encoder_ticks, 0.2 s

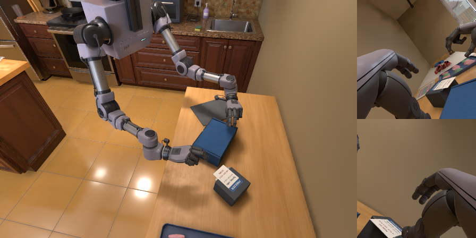R joints 15 14 82 94 -26 -77, 672 -237 159, 76 33 -56, 52 22 83, 52, tips 15 13 124, 24 80 125, 5 81 125, -11 40 66, -27 37 59. L joints 35 -2 62 75 -59 -76, 681 36 165, 38 -60 -70, -37 60 -71, 91, tips 15 7 125, 25 -100 125, 5 -100 125, -11 -40 66, -27 -38 59. Torso joints 620. Base. Camera 859 -647 858, -42 56 -71, 80 60 0
2224,2212,2985,3116,1757,1169,52,15,13,124,24,80,125,5,81,125,-11,40,66,-27,37,59,2449,2030,2756,2902,1376,1179,91,15,7,125,25,-100,125,5,-100,125,-11,-40,66,-27,-38,59,620,0,0,2048

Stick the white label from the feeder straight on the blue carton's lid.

2225,2213,2983,3118,1756,1168,53,15,13,124,24,80,125,5,80,125,-11,40,66,-27,37,59,2450,2029,2753,2902,1377,1177,91,15,7,125,25,-100,125,5,-100,125,-11,-40,65,-27,-38,59,620,1,-11,2067
